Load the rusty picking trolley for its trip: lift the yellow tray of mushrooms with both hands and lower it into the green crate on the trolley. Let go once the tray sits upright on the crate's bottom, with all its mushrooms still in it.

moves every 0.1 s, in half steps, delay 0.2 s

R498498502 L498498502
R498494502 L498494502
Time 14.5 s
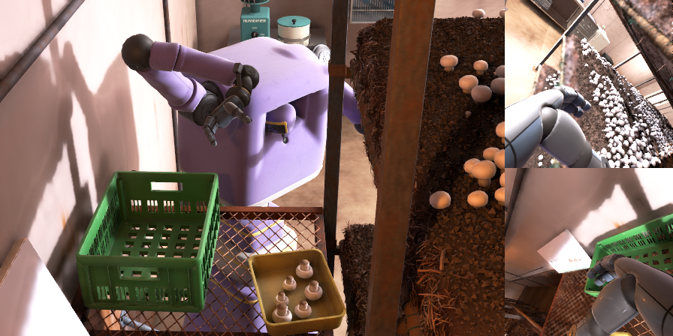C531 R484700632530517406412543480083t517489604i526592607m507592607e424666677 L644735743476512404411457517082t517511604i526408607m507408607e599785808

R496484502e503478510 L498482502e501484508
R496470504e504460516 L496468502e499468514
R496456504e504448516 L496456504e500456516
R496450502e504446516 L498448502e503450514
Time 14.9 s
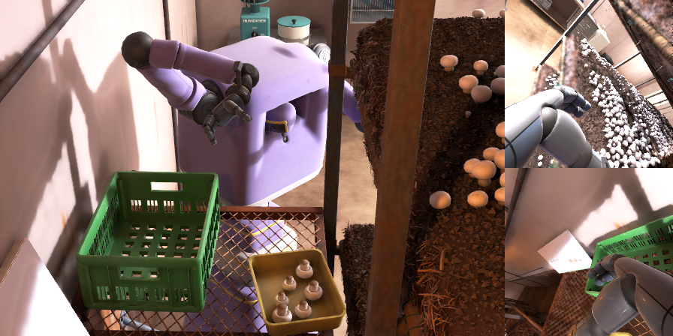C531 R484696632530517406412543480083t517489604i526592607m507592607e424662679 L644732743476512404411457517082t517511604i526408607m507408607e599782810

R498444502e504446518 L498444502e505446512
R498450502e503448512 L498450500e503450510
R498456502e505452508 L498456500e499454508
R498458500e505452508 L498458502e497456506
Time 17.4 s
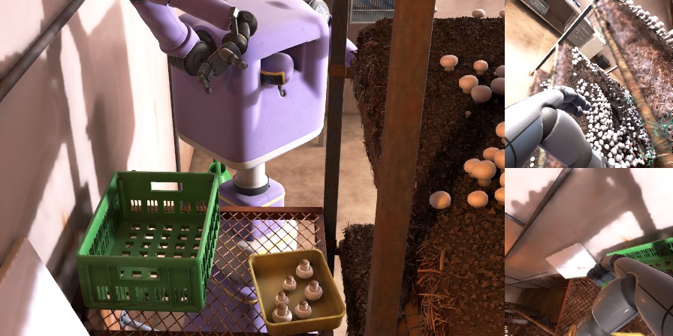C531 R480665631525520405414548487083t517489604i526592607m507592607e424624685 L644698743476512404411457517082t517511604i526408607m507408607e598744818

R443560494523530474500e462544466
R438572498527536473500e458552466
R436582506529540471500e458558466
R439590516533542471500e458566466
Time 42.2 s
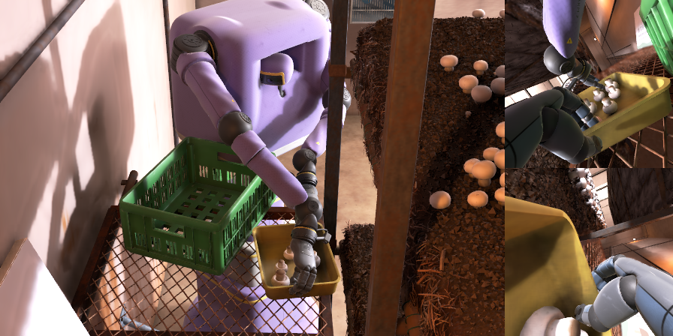C531 R525785581456585470523479405008t517527606i526551607m507551607e486713657 L530785647487589456481542589007t517472605i526450607m507450607e564737753

Rt500504500i500495500 Lt500496500i500504500m500501500
Rt500504500i500495500 Lt501495499i500504498m500502499
Rt500502500i500497500m500500499 Lt502482493i500512493m500507496
Rt501512496i500491496m500495498 Lt504471485i500520487m500511494
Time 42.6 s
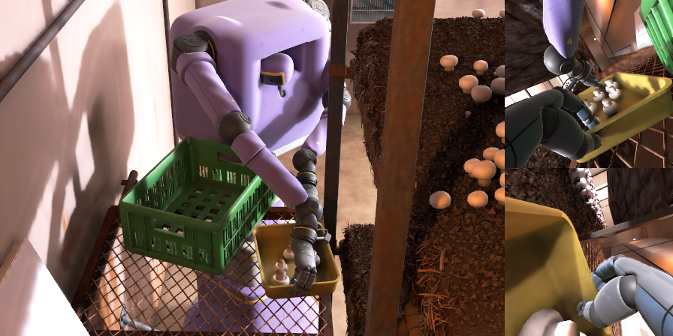C531 R525785581456585470524479405002t517532606i526549607m507549607e486713657 L530785647487589456481542589000t517468605i526454607m507454607e564737753

Rt503524488i500483490m500490495 Lt504469482i500522485m500512493
Rt505532481i500478486m500487493 Lt504469482i500523485m500513493
Rt505530482 L500494504500500500500t504470483
Rt504530483i500478486m500487493
hold
R498488504 L500490502
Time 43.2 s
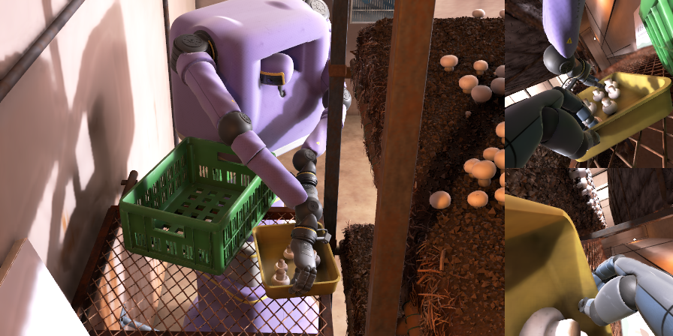C531 R525785581456585470524479405000t517535605i526547606m507547606e486713657 L530785647487589456482541589000t517466605i526454606m507454606e564737753

R499478506 L500480504
R503464506 L502466504
R505452506 L505452506500498500500
R509436505498498498500 L505438506
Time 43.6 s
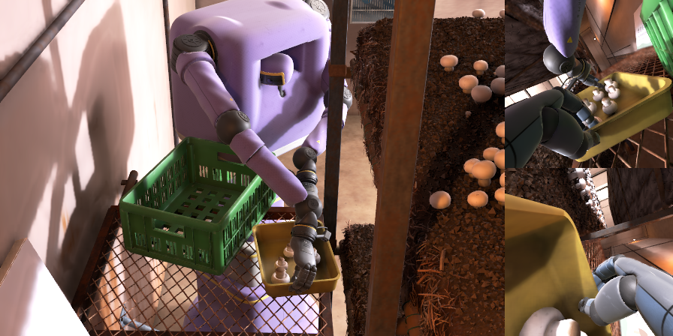C531 R525782581456585470524479405000t517535605i526547606m507547606e484710655 L530782647487589456482542589000t517467605i526454606m507454606e566736753

R511424507 L503426508498496498500e533472491
R513412507498496498500 L501416508498494496500e538456482
R515404509498494496500 L499410510498494496500e534454480
R513398509495494494500 L497406510498492496500e522462484
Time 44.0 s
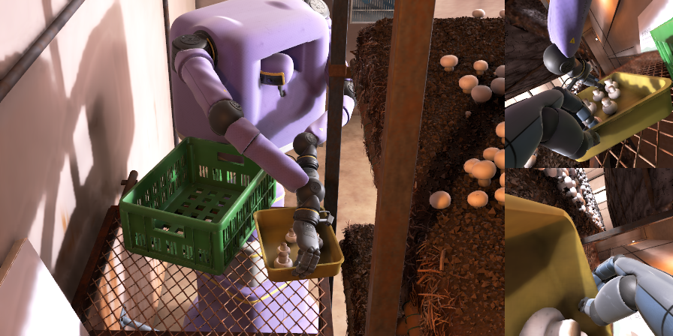C531 R527767582458585468526478406000t517535605i526547606m507547606e479698650 L531767648489589455480542588000t517467605i526454606m507454606e573731751

R509396511495494494500 L493404513495492494500e517462484
R501398512495494494500 L485404516495494494500e516446476
R491400515497496494500 L478406518497494494500e509442473
R474408519497500494500 L466412522499496494500e499450474
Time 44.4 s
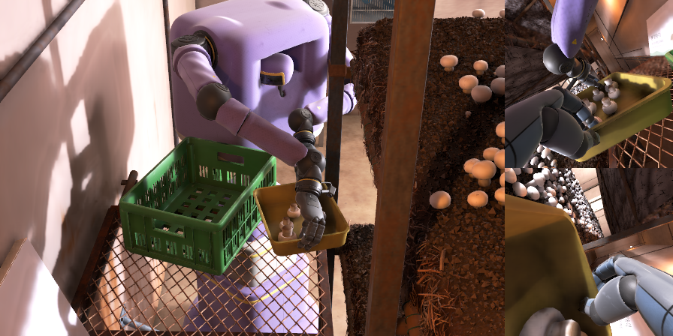C531 R529746584463586464530474408000t517535605i526547606m507547606e471685647 L529748650495588452477546586000t517466605i526454606m507454606e578721747

R448422523500504496500 L454422525500502496500e495444472
R426444526500508498500 L447440530502508498500e496450478
R414466529502514500500 L443462530502512500500e490470485
R408486529502518502500 L445480530502516502500
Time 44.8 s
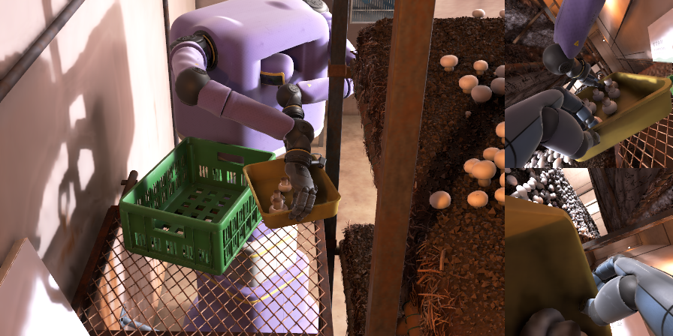C531 R519730588465587464528473408000t517535605i526547606m507547606e457675645 L521732654497588452480546586000t517466605i526454606m507454606e578710742

R409498531502520504500 L451490529502518504500
R409504533502520504500 L453496529504520504500
R407508536502522504500 L455500529502520504500
R407510538502524504500 L457502530502520504500
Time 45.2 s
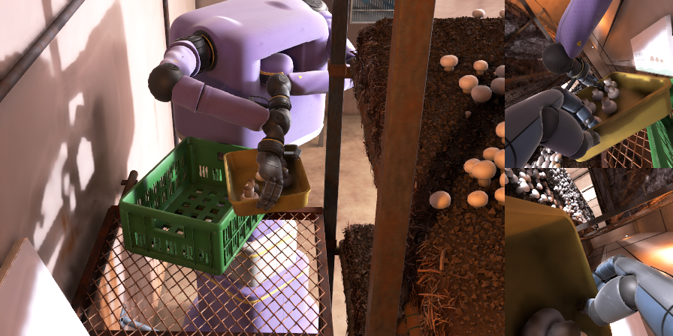C531 R502729594461587470518475405000t517535605i526547606m507547606e445674646 L510730659491589455489544589000t517466605i526454606m507454606e576709741

R408512541502524504500 L459506530502522504500e500500500
R412510543502524504500 L461508530502522502500
R414510545502524504500 L465510528502522502500
R414510547500524504500 L465510530502524504500
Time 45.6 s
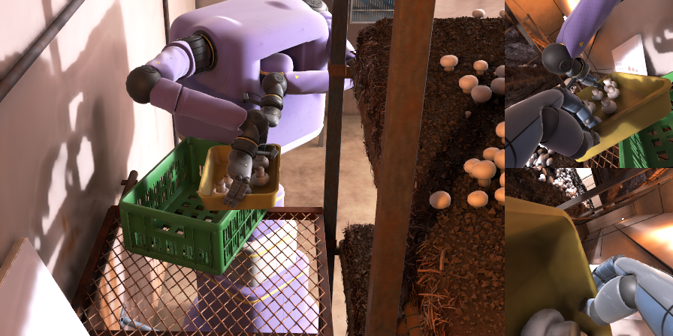C531 R482732602455587479503477403000t517535605i526547606m507547606e431676648 L501731665482589459502542591000t517467605i526454606m507454606e576710741

R417510551500526504500 L467510529500524504500
R421508550500524504500 L469510527500522504500e501516506
R429506549500522504500 L472508525500520504500
R440504544500520504500 L476506523500518504500
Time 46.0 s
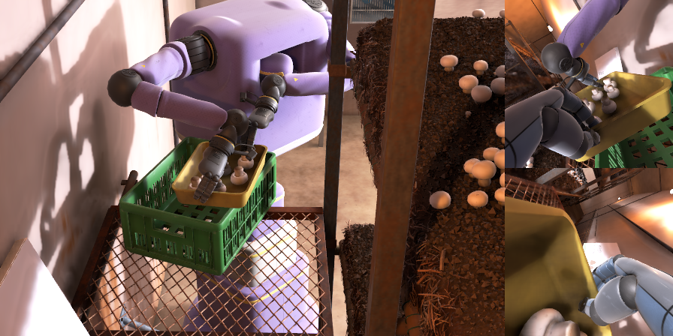C531 R462735613450586489485479404000t517535605i526547606m507547606e415681654 L492735671473589464519541589000t517467605i526454606m507454606e576712742

R452502539500518504500 L480506520500516502500
R465502530500514504500 L485504516500512502500
R476500523500508502500 L491502511500508502500
R485498516500506502500 L495500507
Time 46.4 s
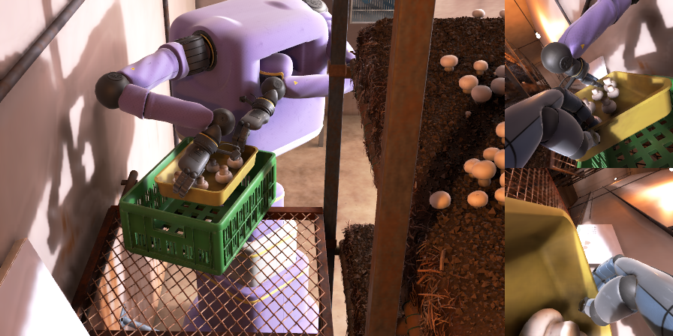C531 R452736620447585495474479406000t517535605i526547606m507547606e409684657 L488736674468589468528541587000t517467605i526454606m507454606e576713743

L498498504500502500500
hold
R502496504498500500500 L500496502
hold
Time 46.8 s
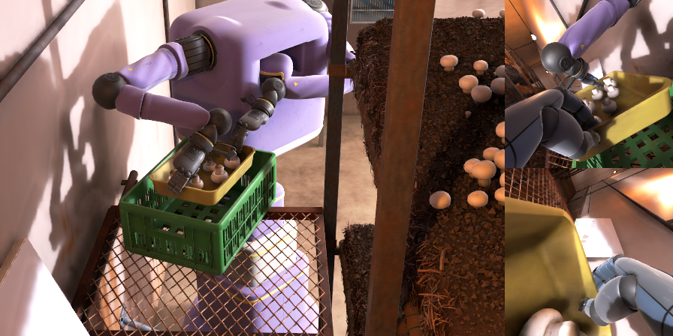C531 R449737622446584498471479407000t517535605i526547606m507547606e407685659 L487737675466589469530541586000t517467605i526455606m507454606e577713743

hold
R499504508 L497502506502500498500
R495512513500502500500 L497510510508502497500
R494522519 L495520515514504495500
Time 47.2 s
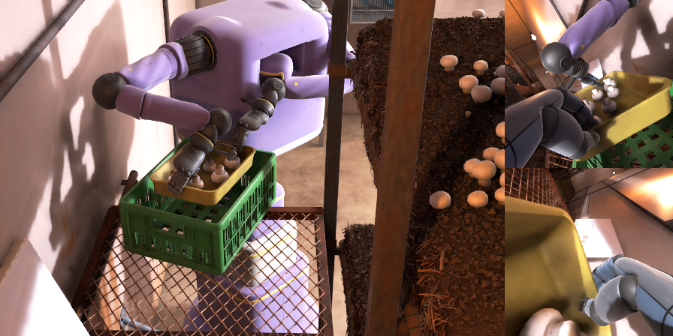C531 R449737622446584497471479407000t517535605i526547606m507547606e407685659 L487737675467589470531540586000t517467605i526455606m507455606e576713743

R492528523500502500500 L494528517517506492500e489494493
R489538527500504500500 L494536519521508490500e481506494
R489546529500506498500 L492542521527508487500e475514494
R487554531 L492550521531510485500e469514493
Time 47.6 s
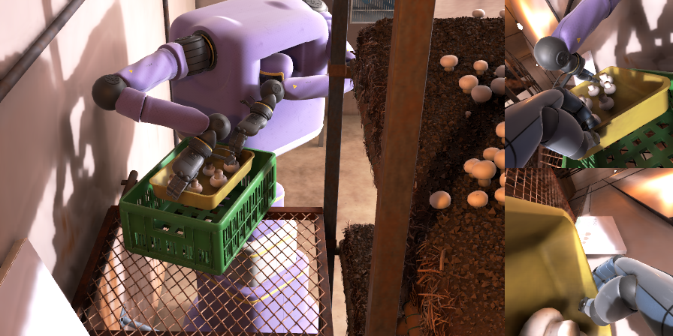C531 R447744626447584498470479407000t517535605i526547606m507547606e406687659 L486744678471594483536528589000t517467605i526455606m507455606e575712742

R487556529500504500500 L492556519531512485500e467508491
R487560529500506500500 L494560517531512485500e461516494
R489566527500508500500e521518486 L496564517529512485500e455526496
R488568525500508500500e525522485 L499568514521510488500e461542508
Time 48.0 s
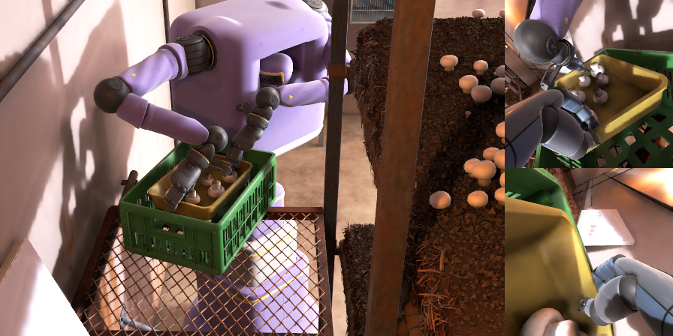C531 R444757632447585500467480408000t517535605i526547606m507547606e409688658 L484756682481598507546503589000t517468605i526456606m507456606e568716740

R488570521500506500500e530520483 L501570512511508493500e469548515
R492564517500506500500e529524485 L501566508504506498500e474552523
R493558513500506500500 L503560506500504498500t505468482i500520487e480544522
R495548511 L504550504
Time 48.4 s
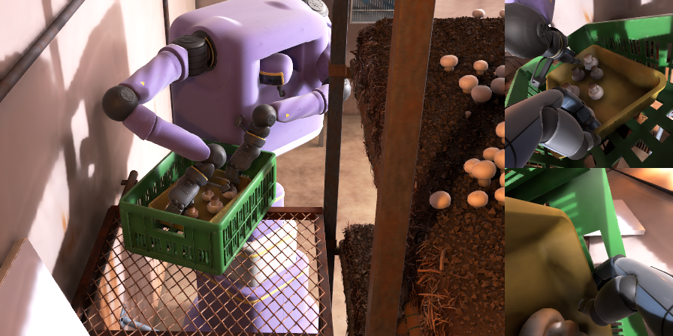C531 R442773636447585503463480409000t517535605i526547606m507547606e414694654 L484772684487598518551491585000t517468605i526456605m507456605e561726744

R497538506500504500500 L504540504500502500500
R498526504 L502528502
R500516502 L502518502e496496496
R498506502t505529484i500478486m500487493
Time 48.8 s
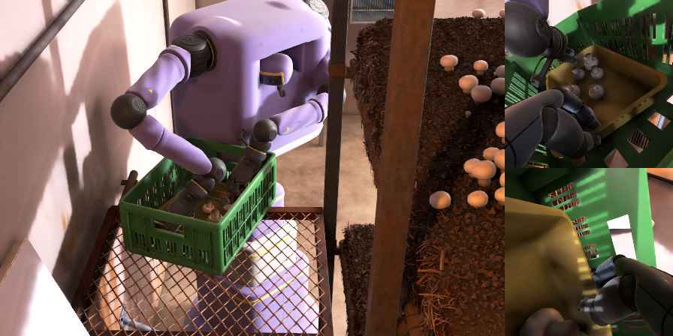C531 R442782637447585505460481410000t517535605i526547606m507547606e419697652 L485781684487598518553491584000t517468605i526456605m507456605e559730746

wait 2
R500500502t502516494i500488494m500493497 L502504504t502482493i500510495m500505498
Rt499500500i500501500m500501500 Lt500499500i500499500m500499500
Rt500498500i500502500m500502500 Lt500502500i500498500m500498500
Rt500496500i500504500m500504500 Lt500504500i500496500m500496500
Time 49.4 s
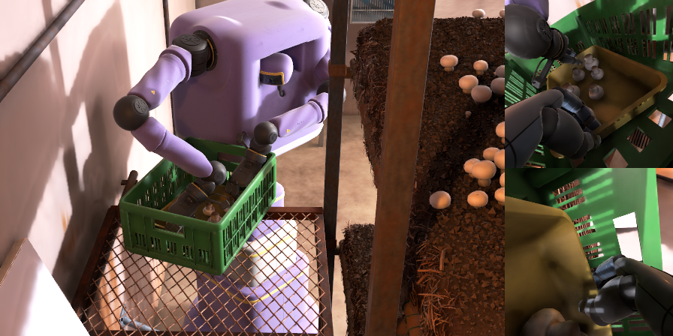C531 R442783637447585505460481410000t516534605i526547606m507547606e420698652 L485782684487598517553492584000t517469605i526456605m507456605e559729745

Rt501490500i500509500m500510500 Lt500509499i500489500m500489500
Rt501481500i500515500m500516500 L500500504t500509500i500487501m500487501
Rt501484500m500513500 Lt500505500i500491501m500491501
Rt500491500 Lt500501500
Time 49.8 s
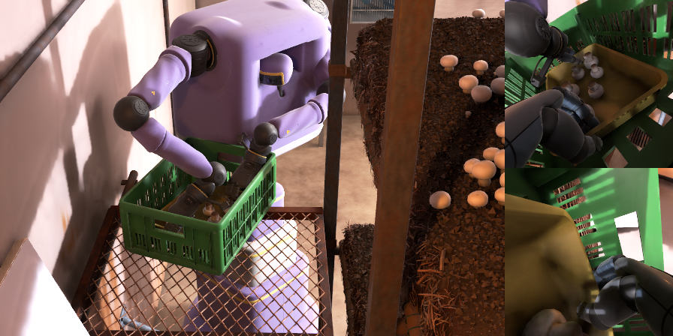C531 R442784636447585505460481410018t517524605i526558607m507558607e420698652 L485782684488598518553491585016t517477605i526446606m507446606e559730746

R500496504t500498500
hold
R500490504 L500494504
R504480502500500498500 L501490506
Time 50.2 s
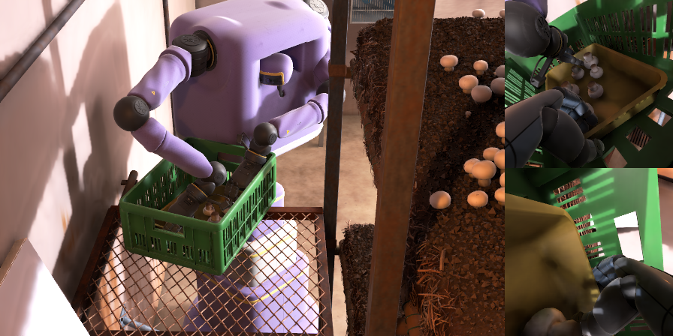C531 R442784637447585505460481410034t517515605i526565606m507565606e420698652 L485782684488598518553491584020t517478605i526442606m507442606e559729745

R508468501502498498500 L501482506e500506504
R508454501 L501476508e499508506
R512440501504498498500 L499470508e500502502
R514426499506498497500 L499464508e504494496
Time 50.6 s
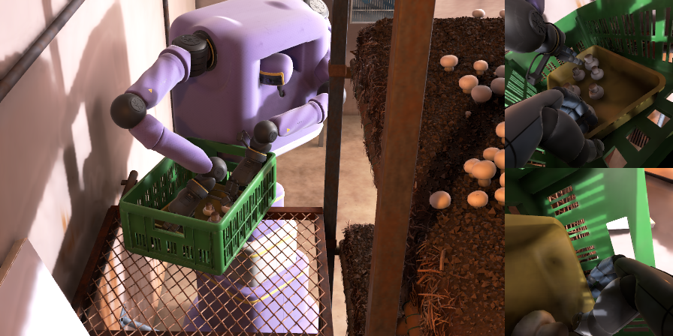C531 R443778637448585505461482410034t517515605i526565606m507565606e417695653 L485780685488598518553491585020t517478605i526442606m507442606e559730746

R514416497510498499500 L497458508
R515408492512500499500 L497450506498498500500
R511410487512500499500 L495448507e511474485
R506418479512500501500 L492450505496496500500e509472485
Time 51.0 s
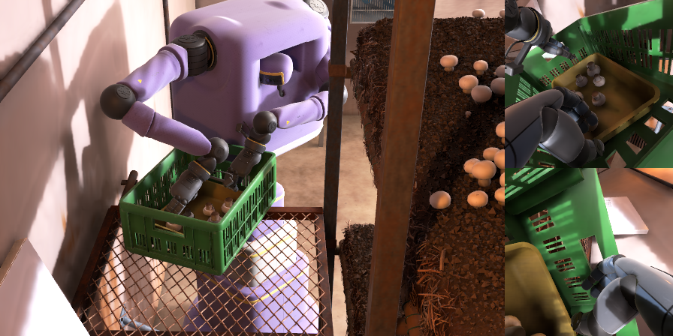C531 R446761635450586511461489408034t517515605i526565606m507565606e410690657 L484771686488598517552492585020t517478605i526442606m507442606e561729745

R499432470512500501500 L490450503496496502500
R490444461512502503500 L490448499494496503500
R481460456513504505500 L488444497494496503500
R477478454511504505500 L486442497494494505500e500472484
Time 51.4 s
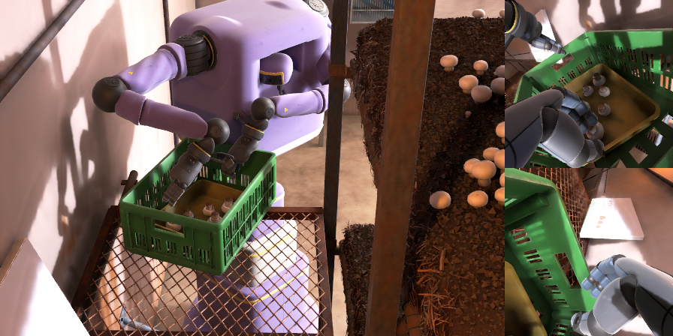C531 R446746629450584519461498408034t517515605i526565606m507565606e406687660 L483761686486598514550495587020t517478605i526442606m507442606e562724743

R476492460508502503500 L487444495494494505500e502464482
R475502474508502503500 L489450495494494505500e504458481
R477512486 L488448497494494505500e502460484
R478522496504502502500 L488444497492494505500e504454483
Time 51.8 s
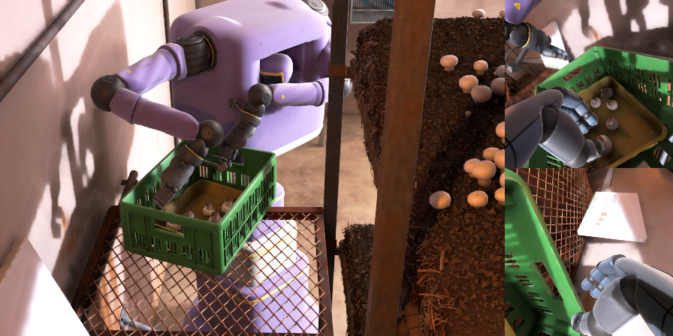C531 R441744620448581527459504409034t517515605i526565606m507565606e405687660 L480749684482598509546500589020t517478605i526442606m507442606e563717739

R480530504 L489444495493494507500e506446483
R487532509502500502500 L491448495495494507500e507446485
R491528509 L494456499494494505500e503454488
R497522506500500500500 L496466500496496504500e501466492
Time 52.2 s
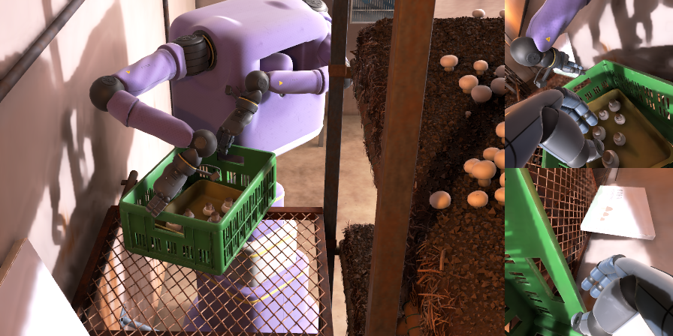C531 R437749620448580529458506409034t517515605i526565606m507565606e404688661 L478740682479598504542505590020t517478605i526442606m507442606e564709737

R498512504 L496480500498498502500e500480496
L498490502e500490498
hold
hold
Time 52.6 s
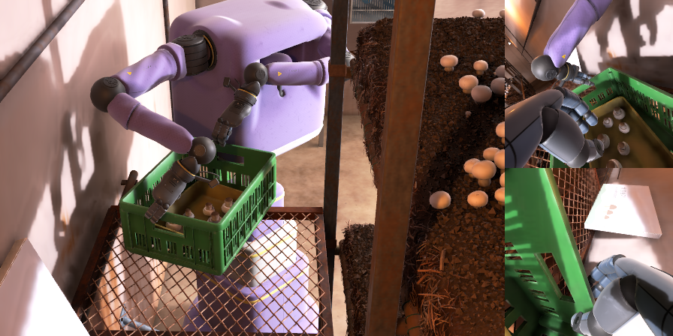C531 R436754620447580530458506409034t517515605i526565606m507565606e405688660 L476734682476597502540508591020t517478605i526442606m507442606e564701735

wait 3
R502498502
hold
hold
R500498504
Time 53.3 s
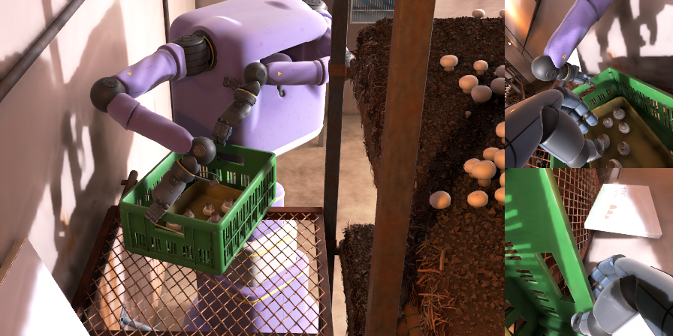C531 R436754620447580529458506409034t517515605i526565606m507565606e405688660 L476734682476597502540508591020t517478605i526442606m507442606e565701735

hold
Rt500505500i500495500m500495500
hold
Rt500505500i500495500m500495500
Rt500504500i500495500m500495500
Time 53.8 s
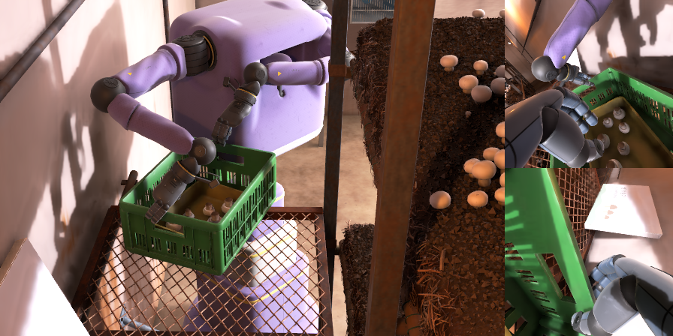C531 R436754620447580529458506409027t517518605i526561606m507561606e405688660 L476734682477597502540508591020t517478605i526442606m507442606e565701735

Rt500503500i500495500m500495500
Rt500503500i500495500m500495500
Rt500504500i500495500m500495500
Ri500501500m500501500
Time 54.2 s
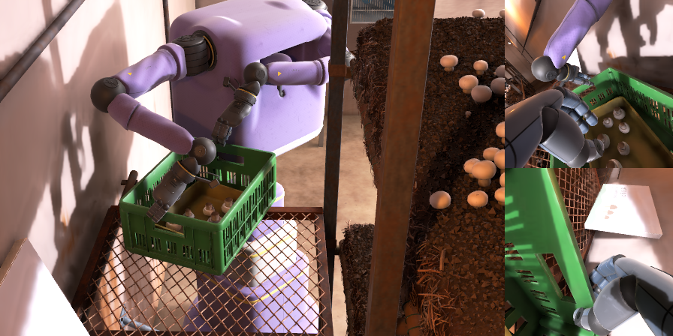C531 R436754620447580529458506409018t517522605i526556607m507556607e405688660 L476734682477597502540508591020t517478605i526442606m507442606e565701735

Rt500504500i500501500m500501500
Rt500504500
Rt500504500
Rt500504500
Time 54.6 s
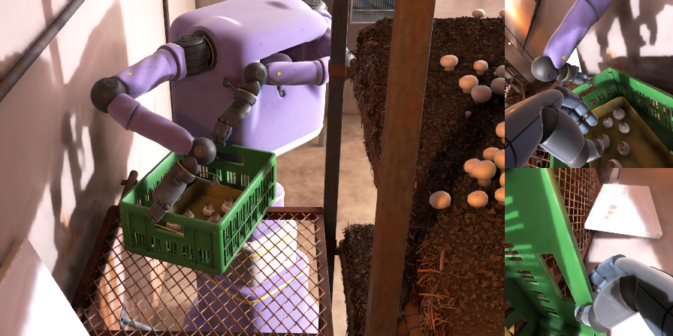C531 R436754620447580529458506409015t517527605i526557607m507557607e405688660 L476734682476597502540508591020t517478605i526442606m507442606e565701735

Rt500504500
Rt499504500
Rt499504500
Rt500504500
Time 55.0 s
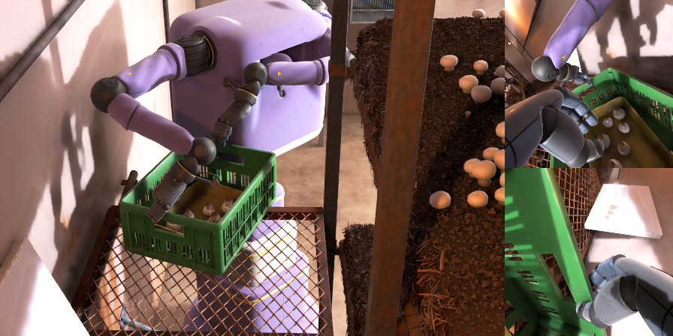C531 R436754620447580529458506409010t517531605i526557607m507557607e405688660 L476734682477597502540508591020t517478605i526442606m507442606e565701735

Rt500504500
Rt501505498i500494498m500496499
Rt502518492i500485494m500491497
Rt504528484i500478489m500487495
Rt504530482i500477488m500487495
Rt504531482i500477488m500487495
R500496502t504530482
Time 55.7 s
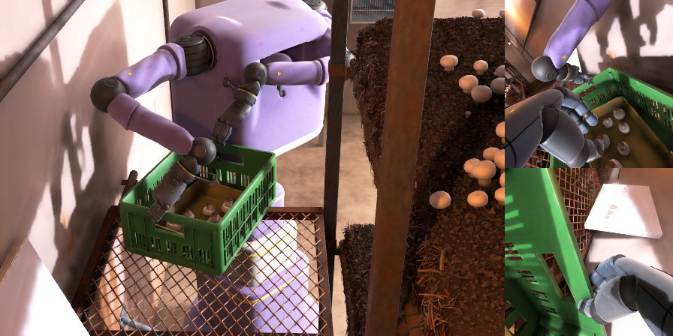C531 R436754620447580529458506409004t517535605i526555606m507555606e405688660 L476734682477597502540508591020t517478605i526442606m507442606e565701735

R497496494500498500500
R494496484500494500500
R489496473500490500500
R486496463500488500500
R481496452500484500500
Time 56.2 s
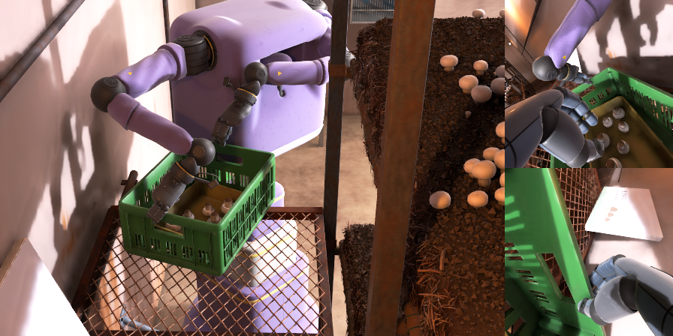C531 R435754617446580528462506408004t517534605i526553606m507553606e405688660 L477734682476597502540508591020t517478605i526442606m507442606e564701735

R478496444498482500500
R475496436498484500500
R473496428500486498500
R472498422500486500500
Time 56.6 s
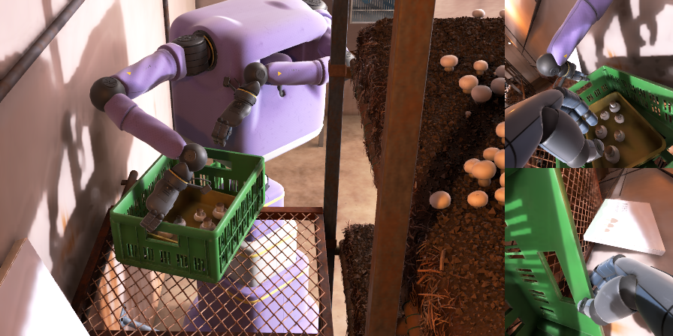C531 R431754606443580521472506404004t517534605i526553606m507553606e404689661 L476734682477597502540508591020t517478605i526442606m507442606e564701735

R472498422498484500500
R474498424498484500500
R472498426500486500500
R477498434500488500500
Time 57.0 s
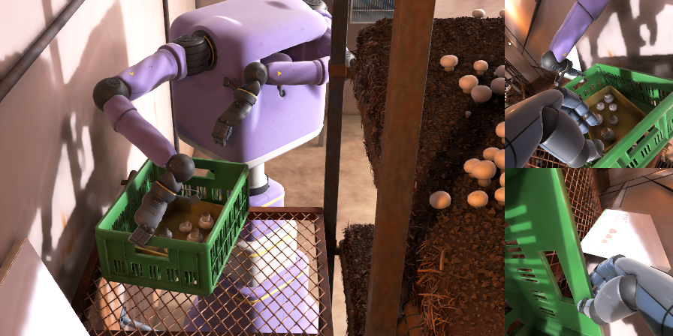C531 R426754590442580515482506402004t517534605i526553606m507553606e407688658 L476734682476597502540508591020t517478605i526442606m507442606e564701735

R480498444500490500500 L500498502
R485498455500492500500i500480489m500490495e525496485
R486498463500492500500e523498486
R489498473e517496492
